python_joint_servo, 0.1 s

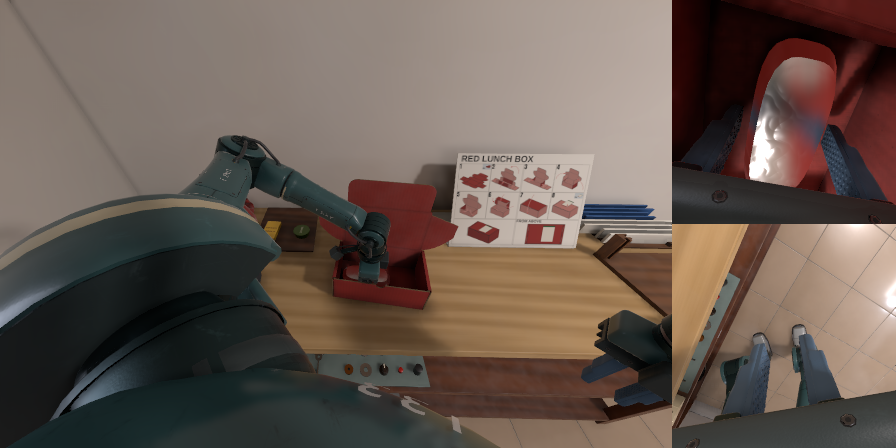R joints 93 34 -99 100 -88 82 -116, 458 -123 948, -1 1 -100, 2 -100 -1, 27. L joints 84 62 -112 114 -116 67 10, 406 303 826, 14 11 -98, 75 64 17, 69. Torso joints 409. Base. Head 49 40. Camera 85 64 1346, 50 58 -64, 76 -65 0
right.servo_j([1.619, 0.599, -1.720, 1.743, -1.544, 1.438, -2.027])
right.gripper.move(0.027)
left.servo_j([1.458, 1.085, -1.961, 1.992, -2.028, 1.169, 0.182])
left.gripper.move(0.069)
torso.move(0.409)
base.move(0.000, 0.000, 0.000)
head.move(0.859, 0.698)

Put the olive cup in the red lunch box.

left.servo_j([1.470, 1.094, -1.953, 2.004, -2.016, 1.185, 0.176])
